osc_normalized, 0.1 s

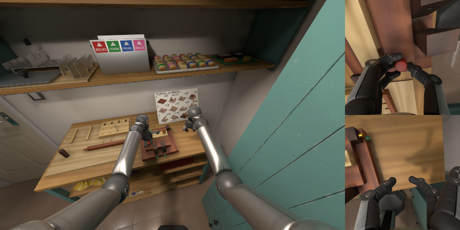R 700 -133 173, 30 -4 -95, 14 -99 8, 27, tips 0 -23 145, 23 101 130, 0 22 147, -23 101 131. L 638 179 98, 1 0 -100, -100 -1 -1, 23, tips 0 18 144, 23 -9 144, 0 -23 148, -23 -10 144. Base. Head 0 41. Camera 141 -1 810, 75 0 -66, 0 -100 0

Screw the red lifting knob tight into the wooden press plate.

[0.000, 0.000, 0.000, 0.000, 0.000, 0.000, 0.57, 0.000, 0.000, 0.000, 0.000, 0.000, 0.000, 0.000, 0.000, 0.000, 0.000, 0.000, 0.000, 0.000, 0.000, 0.000, 0.003, -0.002, -0.334, 0.88, 0.000, -0.006, 0.001, 0.000, 0.008, 0.000, 0.000, 0.000, 0.000, 0.000, 0.009, 0.000, 0.000, 0.000, 0.000, 0.000, 0.000]
